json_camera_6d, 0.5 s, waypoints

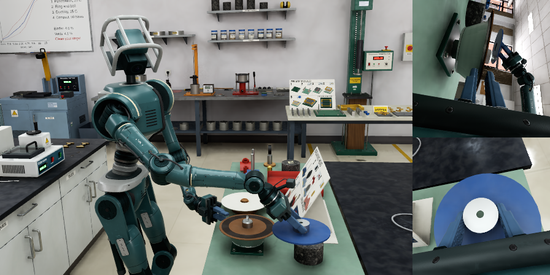R 304 282 1352, 73 68 11, -9 26 -96, 53. L 76 312 1653, 65 19 -73, -3 -96 -27, 15. Base. Camera 1564, -3 -97 -25
{"right": {"position": [0.304, 0.282, 1.352], "rotation": [0.680, -0.689, -0.250, -0.094, 0.256, -0.962], "gripper": 0.053}, "left": {"position": [0.076, 0.312, 1.653], "rotation": [0.757, -0.192, 0.624, -0.025, -0.964, -0.266], "gripper": 0.015}, "base": [0.000, 0.000, 0.000]}

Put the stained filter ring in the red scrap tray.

{"right": {"position": [0.304, 0.280, 1.352], "rotation": [0.678, -0.691, -0.250, -0.093, 0.256, -0.962], "gripper": 0.043}, "left": {"position": [0.081, 0.313, 1.647], "rotation": [0.758, -0.192, 0.624, -0.025, -0.964, -0.266], "gripper": 0.000}, "base": [0.000, 0.000, 0.000]}
